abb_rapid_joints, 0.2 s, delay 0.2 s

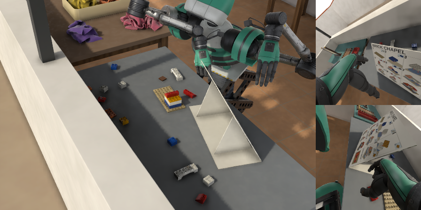R joints 137 23 -91 138 -96 59 -96, 278 104 128, -19 9 -98, 72 69 -7, 38, tips 15 10 124, 15 83 125, 6 44 74, -10 41 66, -21 39 60. L joints 53 93 20 116 88 -114 43, 390 423 337, 0 0 -100, -91 -42 0, 96, tips 15 12 123, 21 -106 124, 4 -106 125, -13 -107 122, -28 -104 102. Torso joints 110. Base. Camera 1584 971 1189, -57 -53 -63, -68 73 0
T_ROB_R: MoveAbsJ [136.6,22.6,-90.9,138.0,-96.2,59.3,-95.7], vmax, fine, tool0;
T_ROB_R: g_MoveTo 38.0;
T_ROB_R: Set_thumb [14.9,10.3,124.0];
T_ROB_R: Set_index [15.1,83.1,125.3];
T_ROB_R: Set_middle [6.3,43.6,74.2];
T_ROB_R: Set_ring [-9.7,40.7,66.0];
T_ROB_R: Set_little [-21.4,39.1,60.0];
T_ROB_L: MoveAbsJ [52.9,92.9,20.5,115.6,87.7,-113.6,43.2], vmax, fine, tool0;
T_ROB_L: g_MoveTo 96.0;
T_ROB_L: Set_thumb [15.1,12.0,123.1];
T_ROB_L: Set_index [21.1,-105.7,124.2];
T_ROB_L: Set_middle [4.0,-106.2,125.3];
T_ROB_L: Set_ring [-12.5,-106.9,121.5];
T_ROB_L: Set_little [-28.1,-104.4,102.2];
Set_torso [109.8];
Set_base [0.0,0.0,0.0];

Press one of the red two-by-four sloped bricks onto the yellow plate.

T_ROB_R: MoveAbsJ [133.7,15.4,-90.3,133.3,-97.8,55.2,-99.7], vmax, fine, tool0;
T_ROB_R: g_MoveTo 53.2;
T_ROB_R: Set_thumb [14.9,-2.4,124.0];
T_ROB_R: Set_index [15.1,96.0,125.3];
T_ROB_R: Set_middle [6.3,43.9,74.6];
T_ROB_R: Set_ring [-9.8,40.4,65.2];
T_ROB_R: Set_little [-21.2,39.0,60.2];
T_ROB_L: MoveAbsJ [52.9,93.0,20.5,115.6,87.8,-113.5,43.3], vmax, fine, tool0;
Set_base [0.0,-0.1,0.0];
